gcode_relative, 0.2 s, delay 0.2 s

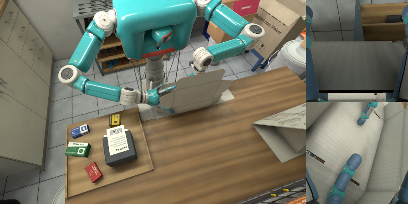R 459 -62 852, 3 90 -44, 100 -4 -1, 126, tips 0 -87 115, 92 0 111, 0 82 118, -1 0 119. L 412 110 810, 3 0 -100, -67 74 -2, 126, tips 0 74 123, 73 0 124, 0 -73 123, -73 0 123. Base. Camera 840 -234 1488, -51 12 -85, 29 96 -4

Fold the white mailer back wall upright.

T1 M100 (thumb) 0.0 1.2 0.7
T1 M100 (middle) 0.0 -2.6 2.3
T1 M100 (ring) -5.6 0.0 1.2
T2 G91 G1 X0.0 Y0.0 Z0.0 A0.0 B0.0 C0.0 S117.1
